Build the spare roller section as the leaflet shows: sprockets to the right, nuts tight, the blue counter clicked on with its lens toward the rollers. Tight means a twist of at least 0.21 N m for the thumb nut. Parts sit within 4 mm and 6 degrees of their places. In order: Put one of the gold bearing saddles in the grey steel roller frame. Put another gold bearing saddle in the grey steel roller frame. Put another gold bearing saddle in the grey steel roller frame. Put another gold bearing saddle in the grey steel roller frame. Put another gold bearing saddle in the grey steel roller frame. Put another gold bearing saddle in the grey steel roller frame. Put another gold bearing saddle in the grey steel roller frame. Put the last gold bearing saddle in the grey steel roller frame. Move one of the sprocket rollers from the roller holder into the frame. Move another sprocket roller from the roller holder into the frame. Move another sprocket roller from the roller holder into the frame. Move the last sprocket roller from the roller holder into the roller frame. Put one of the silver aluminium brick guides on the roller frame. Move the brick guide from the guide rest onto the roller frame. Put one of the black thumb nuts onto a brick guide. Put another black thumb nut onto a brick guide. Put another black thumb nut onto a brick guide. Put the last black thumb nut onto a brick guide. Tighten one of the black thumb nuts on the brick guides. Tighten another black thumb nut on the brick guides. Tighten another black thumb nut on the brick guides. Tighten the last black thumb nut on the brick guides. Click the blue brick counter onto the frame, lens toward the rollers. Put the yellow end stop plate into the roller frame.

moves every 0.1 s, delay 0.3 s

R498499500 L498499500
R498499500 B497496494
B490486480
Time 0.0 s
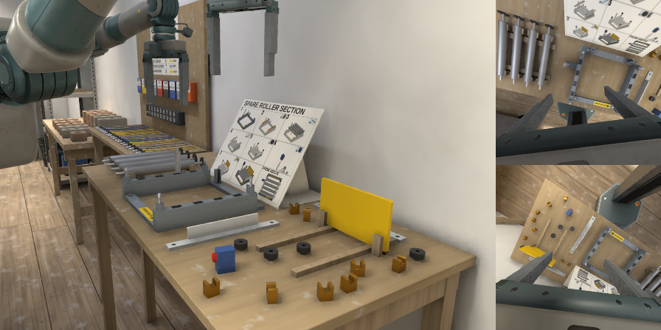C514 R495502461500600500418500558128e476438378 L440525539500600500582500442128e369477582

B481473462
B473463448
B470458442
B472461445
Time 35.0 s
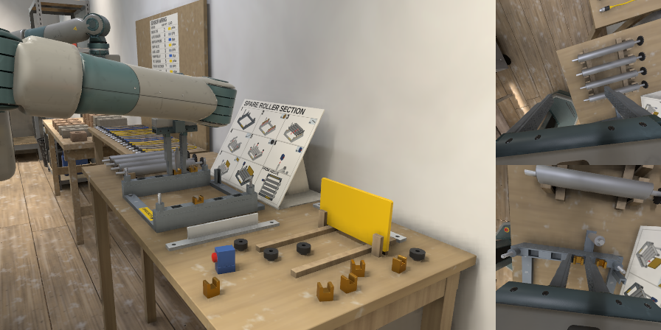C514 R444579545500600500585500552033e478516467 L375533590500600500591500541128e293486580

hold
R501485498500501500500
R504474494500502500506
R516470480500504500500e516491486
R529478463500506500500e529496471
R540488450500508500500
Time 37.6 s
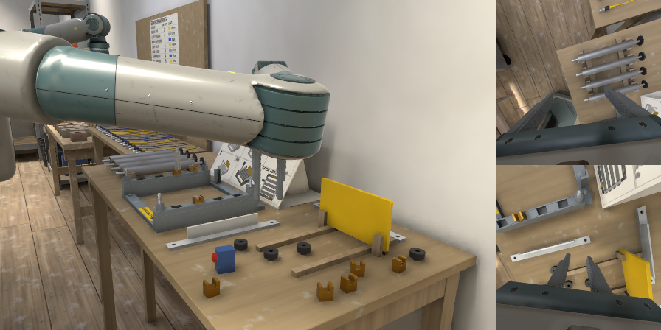C514 R513571460500600500599500512039e511513378 L375533590500600500591500541128e292486580

R546500443499508499500
R545500443499508499500
R546500443500508500500
R545501444500508500500e489493470
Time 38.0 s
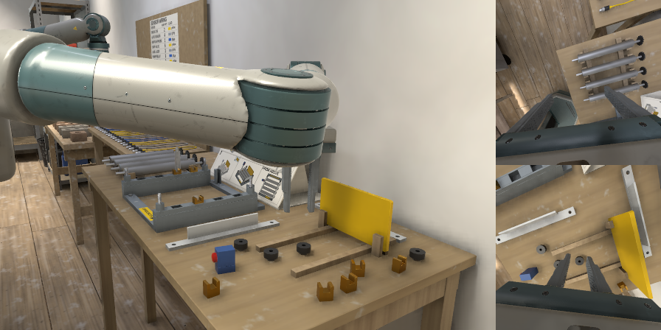C514 R530572440500600500600500502039e507511358 L375533590500600500591500541128e293486580

R542503446500508499500e491493476
R532510459500507499500
R521517473500505499500
R510519487
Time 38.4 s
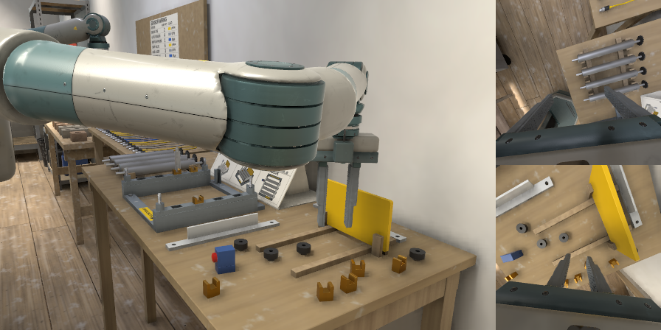C514 R545572422499600500600501492039e503509347 L375533590500600500591500541128e293486580

R504516494
R501510498
R499505499
hold
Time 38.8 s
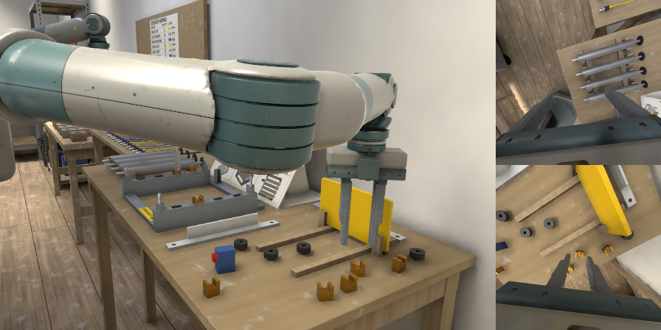C514 R550578415499600500599501488039e502510344 L375533590500600500591500541128e293486580

hold
R499500500
hold
hold
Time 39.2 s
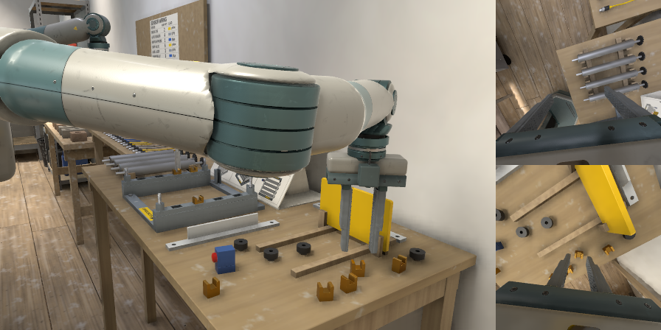C514 R550579415500600500599500488039e502510344 L375533590500600500591500541128e293486580

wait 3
R499498500
hold
hold
R499507500500499500500
R500516500500498500500
R500520500
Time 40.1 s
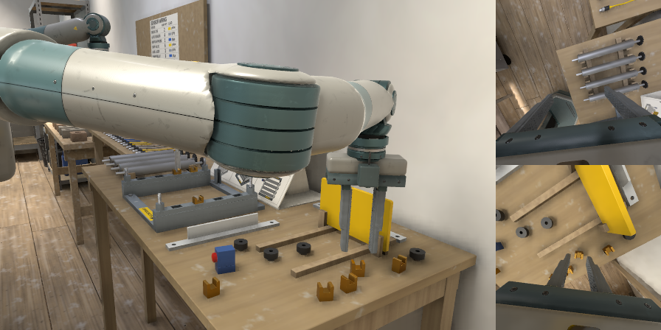C514 R550579415500600500599500488039e502510344 L375533590500600500591500541128e293486580

R500518500
R500513500
R499509500
R499506500
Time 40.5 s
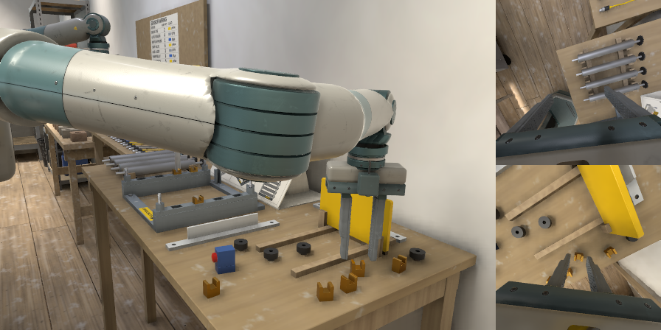C514 R550584415500600500599500490039e502511345 L375533590500600500591500541128e293486580

hold
hold
R499500500
R499500500500500500472
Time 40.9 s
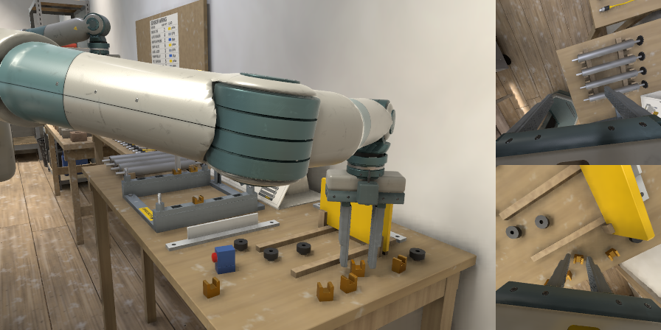C514 R550588415500600500599500490039e502513345 L375533590500600500591500541128e293486580

hold
hold
hold
hold
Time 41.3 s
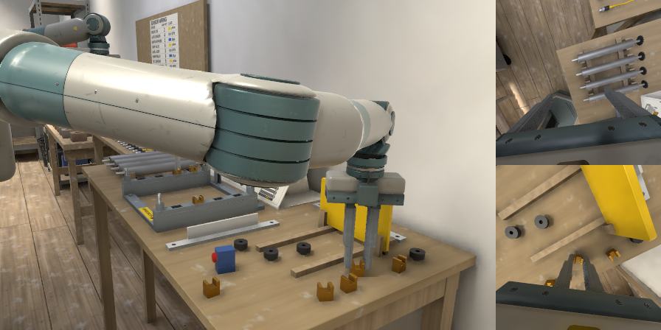C514 R550588415500600500599500490023e502513345 L375533590500600500591500541128e293486580

hold
R497486502500497499500
R492474507500495499500
R478469521500492499500
R464474535500490500500
R452481546500488501500
R449485551500487501500e511500527
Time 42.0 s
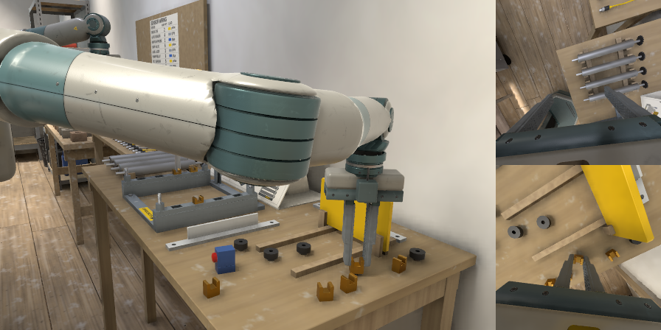C514 R549584416500600500600500493023e502511345 L375533590500600500591500541128e293486580

R447487552500487501500
R447487551500487500500
R447487551500487500500
R447487551500488500500
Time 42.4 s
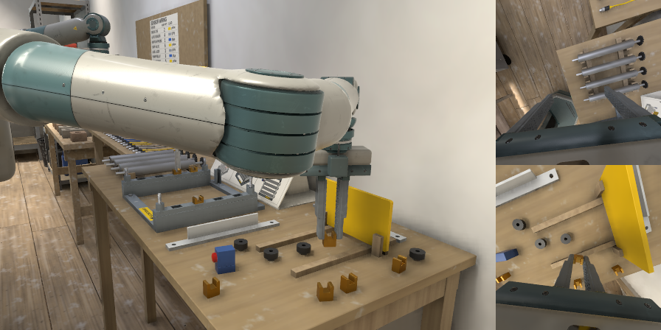C514 R537578429501600500600499504023e504512350 L375533590500600500591500541128e293486580

R447488551500488501500
R447488552500488501500
R447488552500487501500
R447487551500487500500e507500559
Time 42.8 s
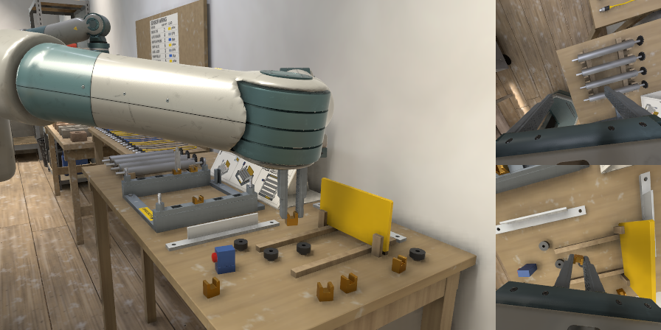C514 R518574448501600500598499520023e509513365 L375533590500600500591500541128e293486580

R447487551500487500500e505497561
R447487551500487500500
R447489551500487501500
R450493549501487501500
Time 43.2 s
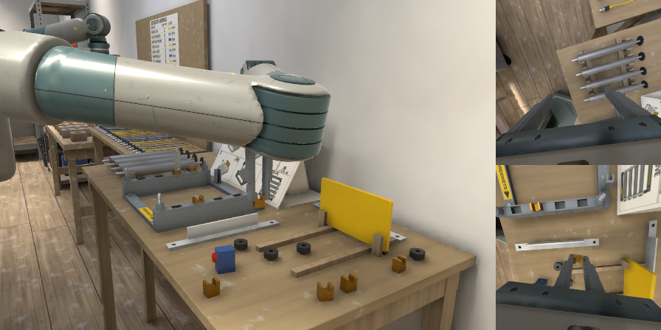C514 R501570465501600499594500534023e512513384 L375533590500600500591500541128e293486580

R462506536501490501500
R476518521501492500500
R489519508
hold
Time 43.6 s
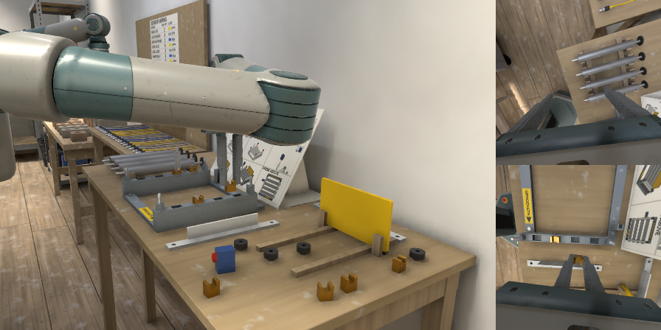C514 R485567482500600499588500548023e511513404 L375533590500600500591500541128e293486580

hold
hold
R500499499
hold
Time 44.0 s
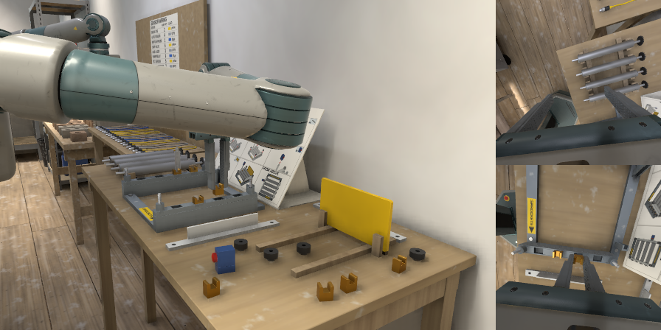C514 R480572486500600500585500552023e510516407 L375533590500600500591500541128e293486580

hold
hold
R501499498
hold
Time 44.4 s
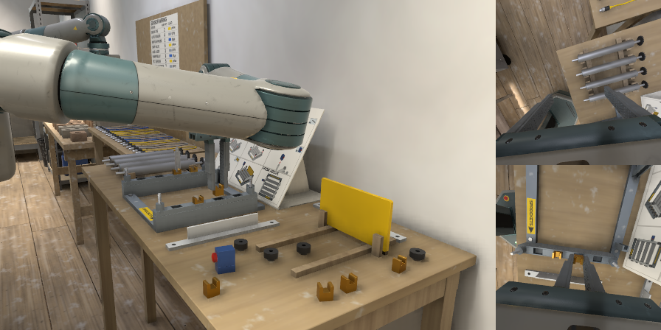C514 R480572486500600500585500552023e510516407 L375533590500600500591500541128e292486580

R501499498
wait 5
R499502498500499500500
R499505497
R499508497
R500510498
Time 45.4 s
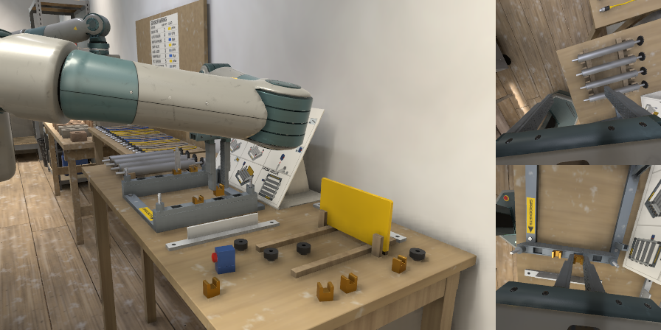C514 R481572485500600500585500552023e510516406 L375533590500600500591500541128e293486580

R500513499
R500514499
R500512498
hold
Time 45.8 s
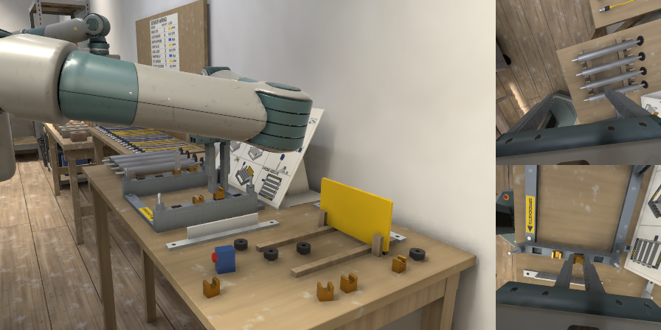C514 R481575485500600500585500553023e510518406 L375533590500600500591500541128e293486580

hold
hold
hold
R500503498500500500510
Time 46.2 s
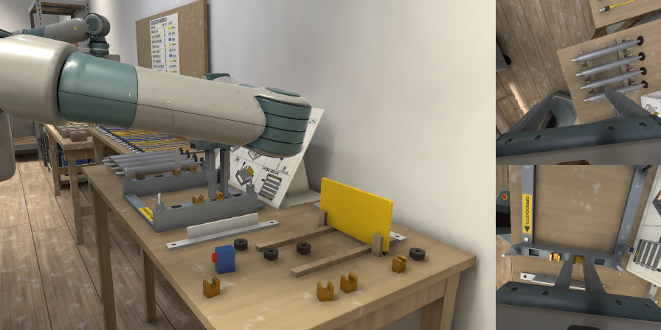C514 R481578485500600500585500553023e510519406 L375533590500600500591500541128e293486580

hold
hold
hold
hold
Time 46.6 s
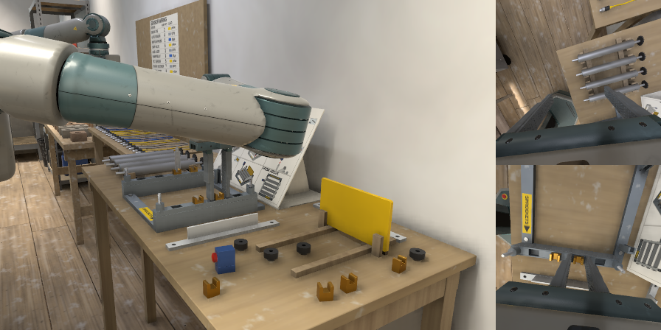C514 R481579485500600500585500553033e510520406 L375533590500600500591500541128e293486580

hold
hold
R501486498
R503475494500501500507
R511471479500504500500
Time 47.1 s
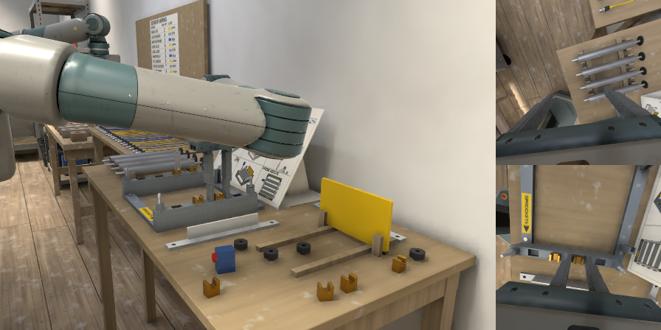C514 R481579485500600500585500553033e510520405 L375533590500600500591500541128e293486580

R520478462500507501500
R529488447500508501500
R533495440500508500500
R534499437500508500500
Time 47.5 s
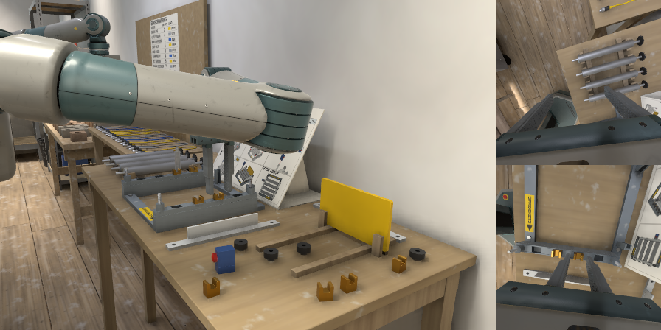C514 R482572482500600500586500551040e511516400 L375533590500600500591500541128e293486580

R534500438499508500500
R534501438499508500500
R534501438499508500500
R534501438500508500500e486488436
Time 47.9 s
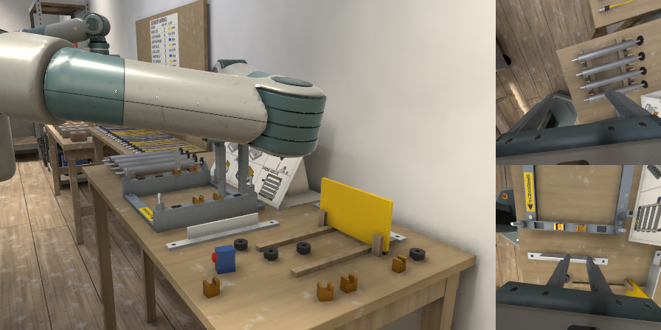C514 R493570463500600500590500543040e511514378 L375533590500600500591500541128e293486580

R534500438500508500500
R535500438500508500500
R534501438500508500500
R534501438500508500500
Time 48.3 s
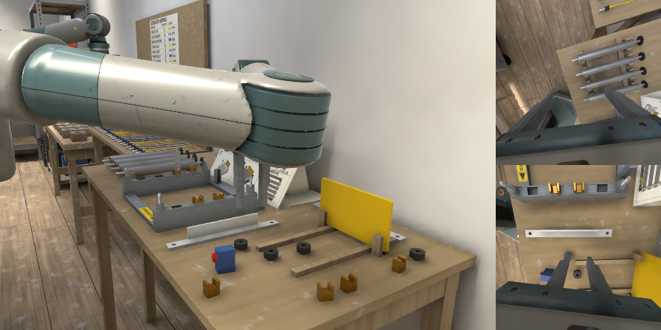C514 R504571444500600500594500535040e507511356 L375533590500600500591500541128e293486580

R534501438500508500500
R534500438499508499500
R534501438499508499500
R533502440499508499500
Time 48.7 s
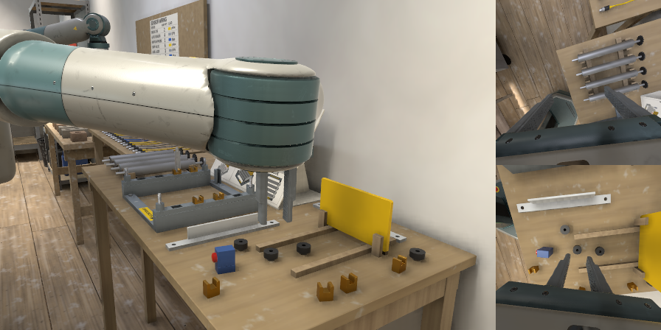C514 R515572424499600501597501526040e499508338 L375533590500600500591500541128e293486580

R530505444500508500500
R522511458500507500500
R513517474500505499500
R506518488
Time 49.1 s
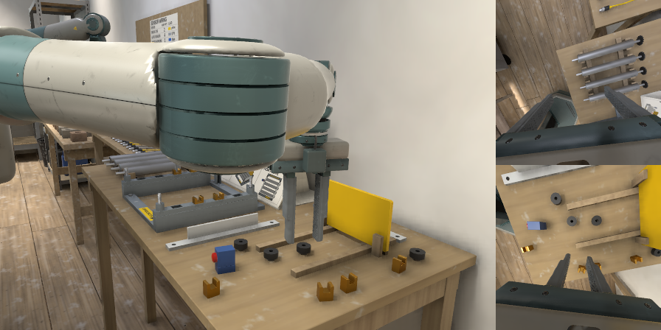C514 R526572404500600500599500517040e491504325 L375533590500600500591500541128e293486580

R502515495
R501509499
R499505499500501500500
R499502500
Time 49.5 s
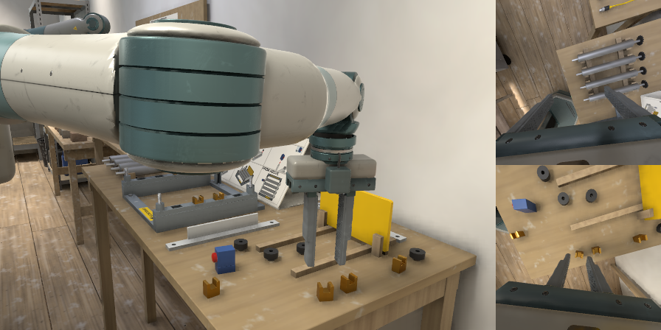C514 R531578395500600500599500512040e488504322 L375533589500600500591500541128e293486580

hold
R499500500500500500500
hold
hold
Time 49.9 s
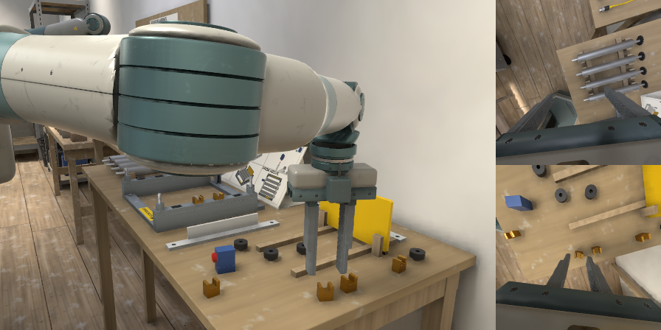C514 R531580395500600500599500511040e488504322 L375533589500600500591500541128e293486580

hold
hold
R498499501
hold
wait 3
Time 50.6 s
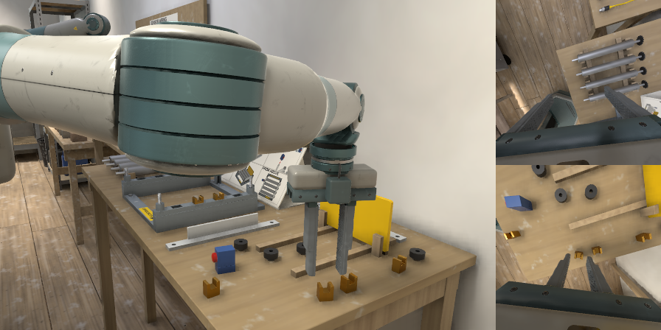C514 R531580395500600500599500511040e488504322 L375533590500600500591500541128e293486580

R499507499500501500500
R500515499500502500500
R500519499
R500518499
R499513500
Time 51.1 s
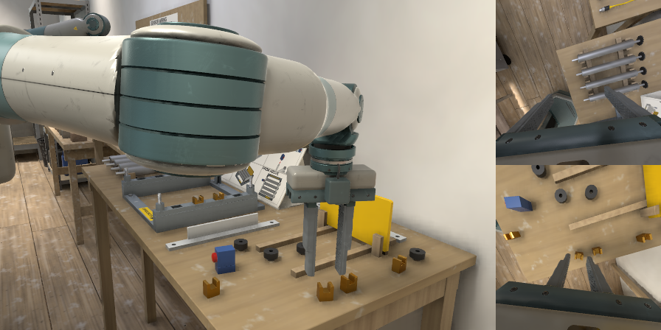C514 R531582395500600500599500510040e488505322 L375533590500600500591500541128e293486580

R499509500
R499505500
R499503500
hold
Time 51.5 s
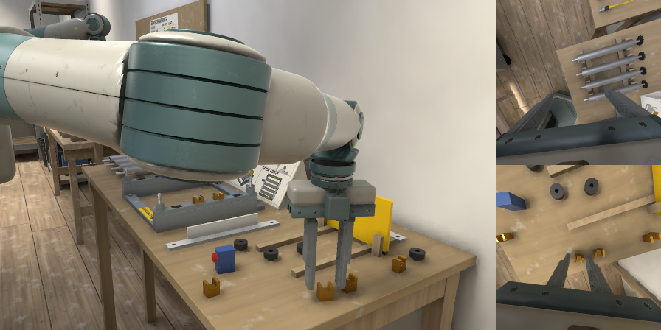C514 R531587395500600500600500509040e489506323 L375533590500600500591500541128e293486580

hold
hold
R499499500500500499471
hold
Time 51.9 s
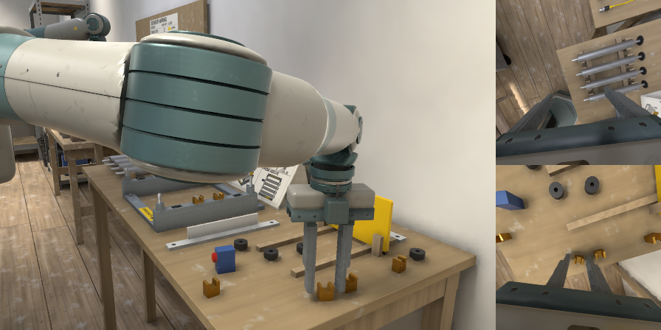C514 R531588395500600500600500509040e489506323 L375533590500600500591500541128e293486580

hold
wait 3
R497487502500499500500
R493475506500497500500e502493501
R480471519500495500500
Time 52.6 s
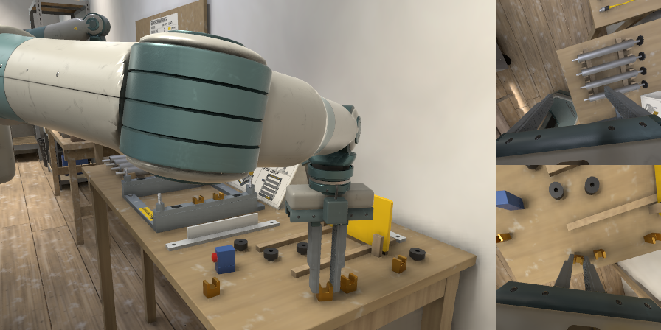C514 R531588396500600500600500509023e489506323 L375533590500600500591500541128e293486580

R466475533500493500500
R455482544500492501500
R451486548500492501500
R449488549500492501500
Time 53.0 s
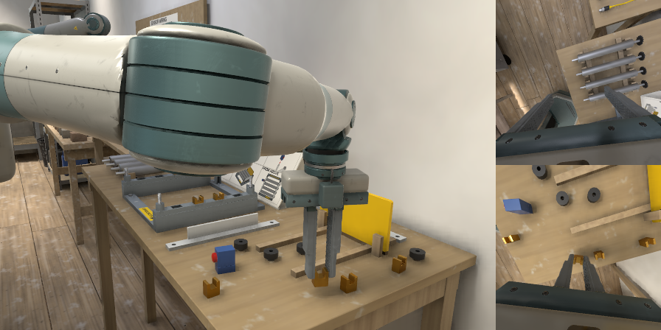C514 R527581400501600500599499514023e490504324 L375532589500600500591500541128e293486580

R449489549500492500500
R448489549500492500500
R449489549500492501500
R449488550501492501500e524510552
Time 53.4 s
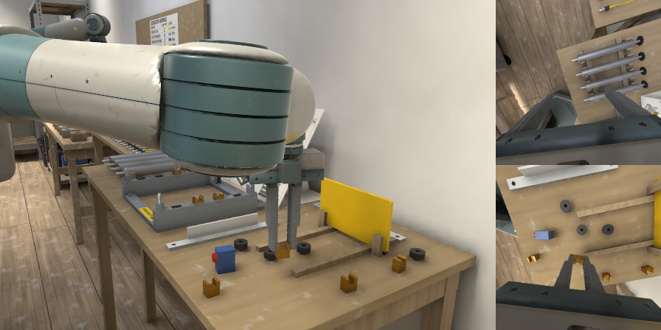C514 R513577414500600500598500522023e494506330 L375533590500600500591500541128e293486580

R449488550501492501500e524508558
R449488549500492500500e524507562
R449489549500491500500e521509570
R449489549500491500500e519508572
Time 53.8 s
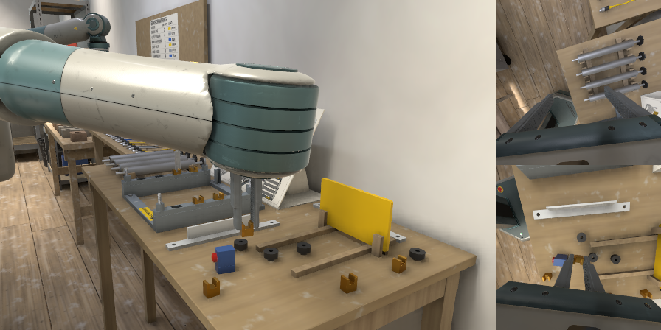C514 R495573433500600500595500531023e504511348 L375532590500600500591500541128e293486580

R449489550500492501500e515505577
R449489549500492501500
R449489549500492501500
R450491548501491500500
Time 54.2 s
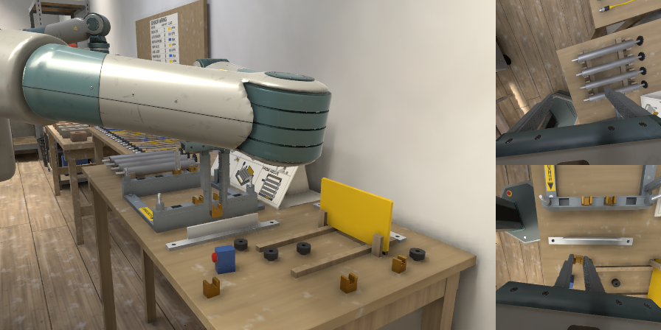C514 R478570449501600500592500540023e510513371 L375533590500600500591500541128e293486580

R452496546501492500500e497498576
R464507534501493500500e496494555
R478517520500495500500e497500531
R490518507e499503510
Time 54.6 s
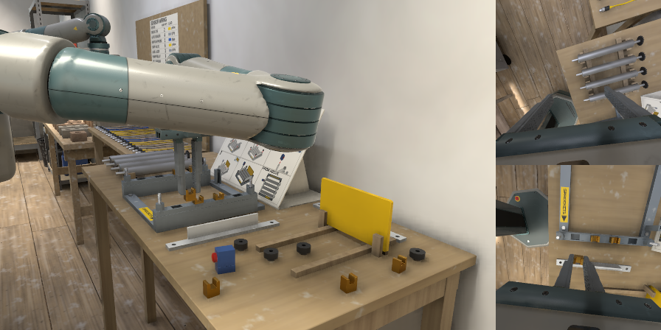C514 R462567465500600500587500549023e511514398 L375533590500600500591500541128e293486580

Re500504501
hold
hold
hold
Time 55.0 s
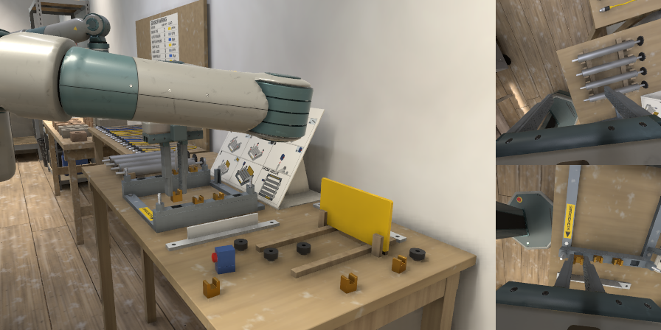C514 R457572471500600499585500552023e511513406 L375533590500600500591500541128e293486580

hold
hold
R501499498
hold
